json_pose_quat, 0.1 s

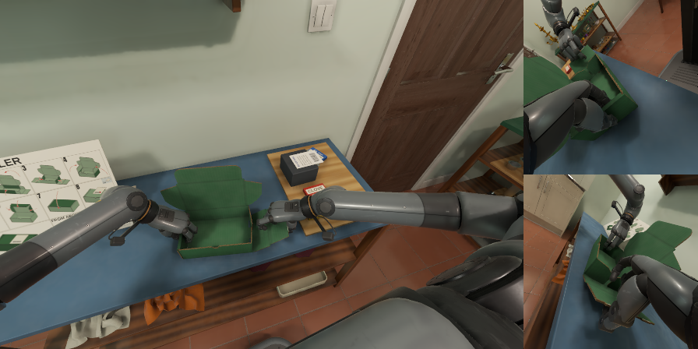R 429 -188 831, 15 26 -96, 44 85 29, 27, tips 17 16 108, 27 75 109, 6 44 75, -13 40 67. L 511 88 817, 7 3 -100, 30 95 5, 3, tips 16 -45 123, 25 -65 124, 6 -65 123, -14 -43 56. Base. Camera 122 -30 1448, 64 -25 -73, -37 -93 0
{"right": {"position": [0.429, -0.188, 0.831], "rotation": [0.041, 0.236, 0.960, 0.143], "gripper": 0.027, "thumb": [0.017, 0.016, 0.108], "index": [0.027, 0.075, 0.109], "middle": [0.006, 0.044, 0.075], "ring": [-0.013, 0.040, 0.067]}, "left": {"position": [0.511, 0.088, 0.817], "rotation": [0.032, 0.152, 0.988, 0.021], "gripper": 0.003, "thumb": [0.016, -0.045, 0.123], "index": [0.025, -0.065, 0.124], "middle": [0.006, -0.065, 0.123], "ring": [-0.014, -0.043, 0.056]}, "base": [0.000, 0.000, 0.000]}

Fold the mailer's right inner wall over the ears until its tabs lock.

{"right": {"position": [0.435, -0.169, 0.849], "rotation": [0.030, 0.238, 0.966, 0.096], "thumb": [0.017, 0.016, 0.107], "index": [0.026, 0.076, 0.109], "ring": [-0.013, 0.040, 0.066]}, "left": {"position": [0.511, 0.089, 0.810], "rotation": [0.024, 0.150, 0.988, 0.022], "gripper": 0.001, "thumb": [0.022, -0.079, 0.104], "index": [0.024, -0.051, 0.119], "middle": [0.006, -0.053, 0.118]}}
